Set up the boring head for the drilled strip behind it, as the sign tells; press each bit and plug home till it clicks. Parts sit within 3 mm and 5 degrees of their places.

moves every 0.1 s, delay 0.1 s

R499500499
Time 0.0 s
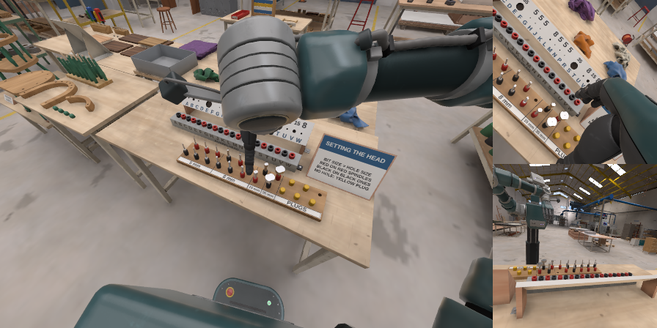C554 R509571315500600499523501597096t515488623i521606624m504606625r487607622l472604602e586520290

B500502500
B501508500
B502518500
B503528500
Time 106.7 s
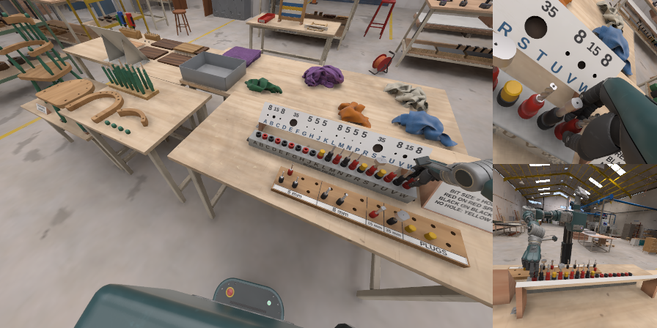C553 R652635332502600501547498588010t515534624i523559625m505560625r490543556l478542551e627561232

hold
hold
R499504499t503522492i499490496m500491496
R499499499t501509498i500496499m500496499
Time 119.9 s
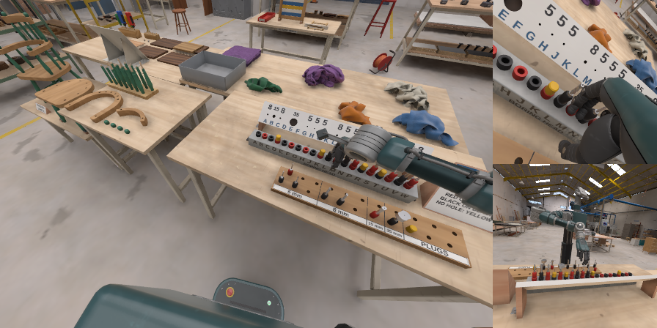C554 R586625346500600501545499589037t515521624i524573625m507573625r490540566l479539560e622560256

R541502459
R542501459
R541501459499499499500
R541501459
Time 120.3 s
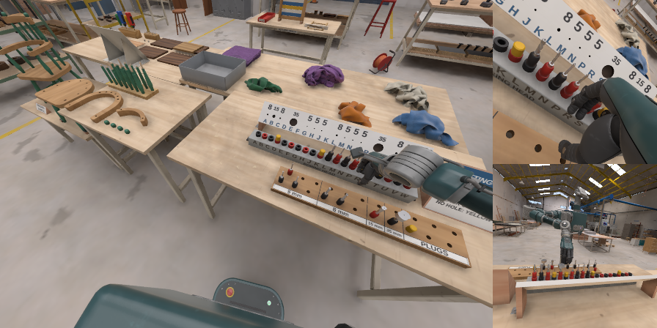C553 R603625330500600501545499589037t515521624i524573625m507573625r490540566l479539560e627558233

R541501459
R541501459
R541501458
R540502459
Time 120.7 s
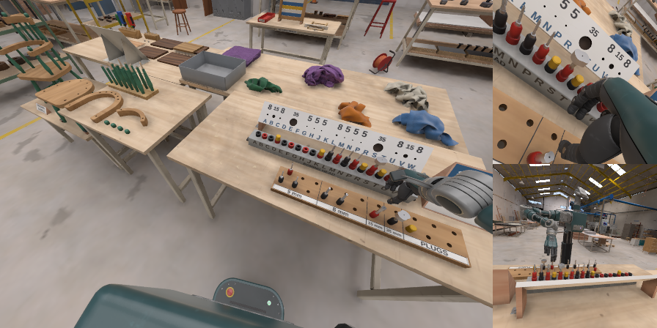C553 R620626313501600500544499590037t515521624i524573625m507573625r490540566l479539560e626556212

R535502465
R529502471e492498473
R520502480500499500500e495501482
R512502487
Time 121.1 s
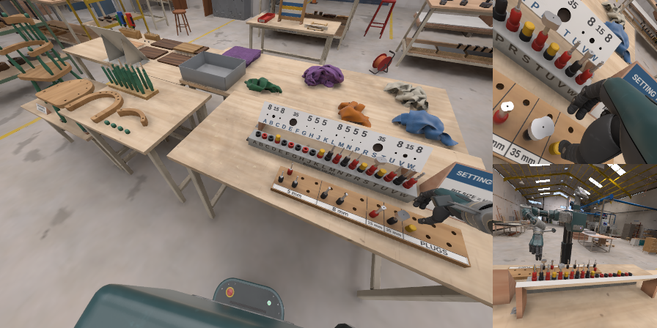C553 R634627299501600501544499590037t515521624i524573625m507573625r490540566l479539560e622554197

R504501494
hold
hold
hold
hold
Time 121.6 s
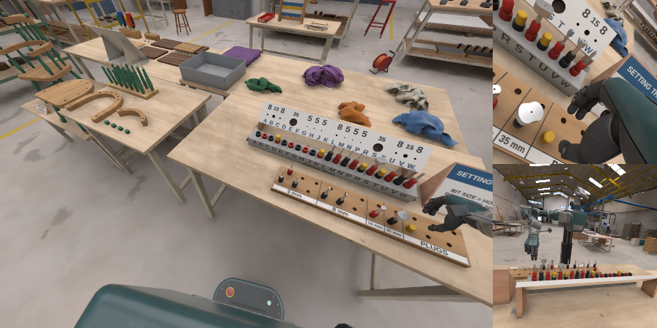C553 R638628296500600501543499590037t515521624i524573625m507573625r490540566l479539560e621554194

R498512499499500500500t500504500i500496500m500495500
R498524499
R498532499t500504500i500496500m500495500
R498531499t500504500i500496500m500495500
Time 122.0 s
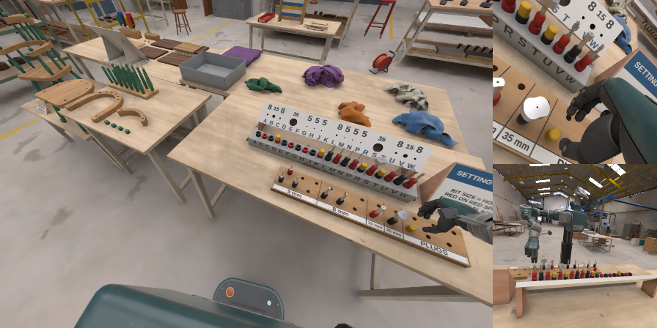C553 R638634295500600500543500590030t515524624i523569625m507569625r490540566l479539560e622554196

R498528499i500496500m500495500
R498521500t500503500i500496500m500495500
R499514500t500504500i500496500m500495500
R499507499t500504500i500496500m500495500
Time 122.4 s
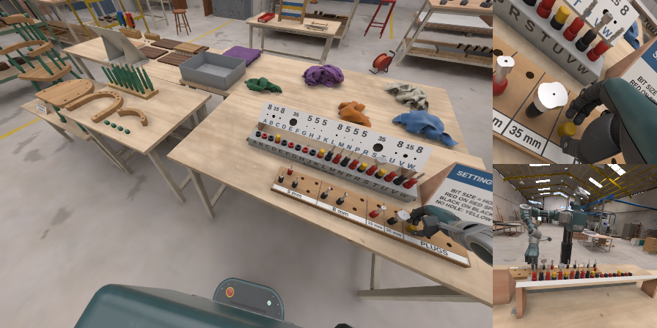C553 R637645295500600500544500590021t515528624i524565625m507563625r490540566l479539560e623555200

Rt500504500i500496500m500495500
R498500499t500499500i500495500m500499500
Ri500495500
Rt500501500i500499500m500498499
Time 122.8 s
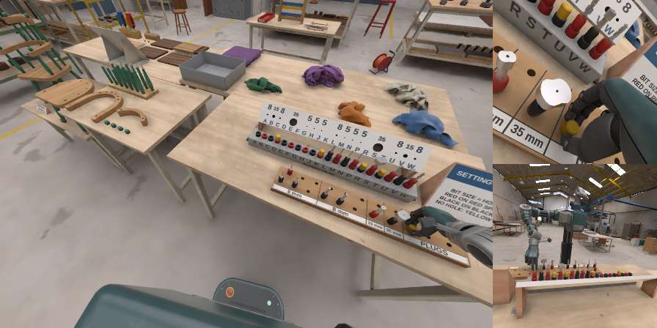C553 R637646295500600500544500590017t515528625i524560626m507560626r490540566l479539560e623555201

Rt501511498i499498499m499494498r500500499l500501499
Rt501518495i499495498m499492497r500500497l501500497
Ri499494498m499492497l501501497
Rt501516495i499493497r500500497
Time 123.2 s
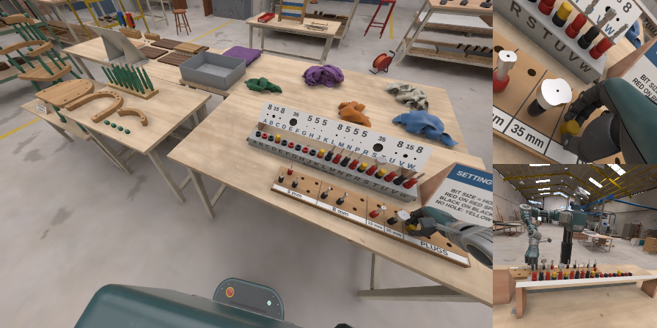C553 R637646295500600500544500590014t515531624i524560625m506559626r490540564l479539558e623555201

Rm500491496r500500497l501500497
R499497500l500500498
R499493500r500500497l500500498
R499488500r500500497l500500498
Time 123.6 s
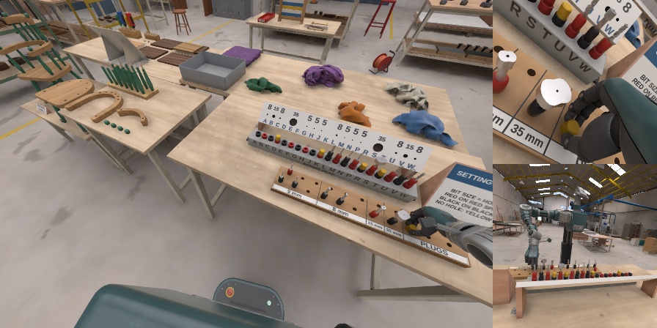C553 R637645295500600500543500590013t516531624i524559625m506559626r491540561l479539555e623555201

R498484499
R497478500r500501498l500501498
R496472501
R493463505
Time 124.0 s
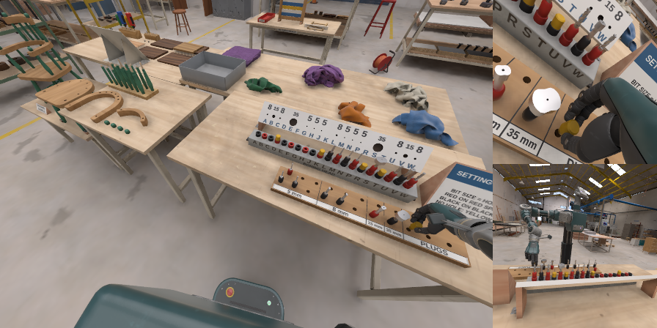C553 R637638295500600500544500590013t516531624i524559625m506559626r491540558l479540553e622555199

R488458510r499501499l500501499
R479459519
R471465528500501500500
R465475535r500501499l500501499
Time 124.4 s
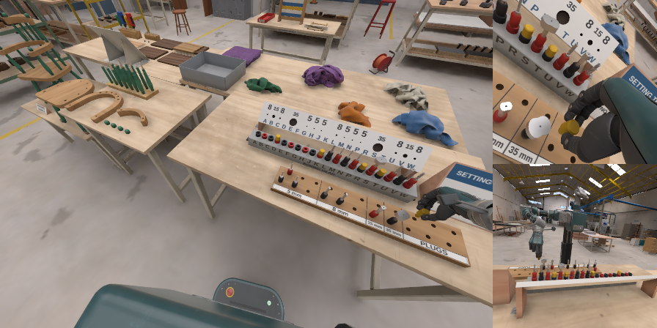C553 R632622301500600500544500590013t516531624i524559625m506559626r490541557l478541552e622554197

R462484539
R460493541
R459498541
R459500540
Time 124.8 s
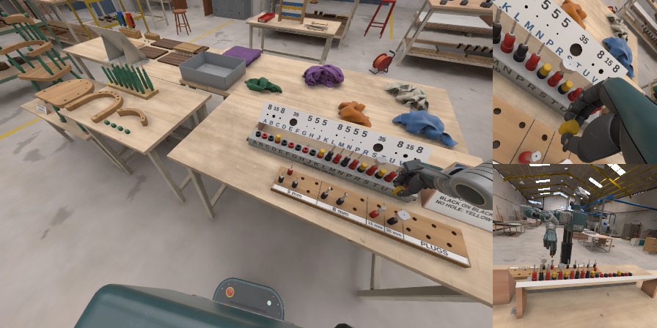C553 R619617315500600500544500590013t516531624i524559625m506559626r490542556l478542551e626556212

R460500540501501501500e501500553
R460500539e497498554
R460499540
R459500539
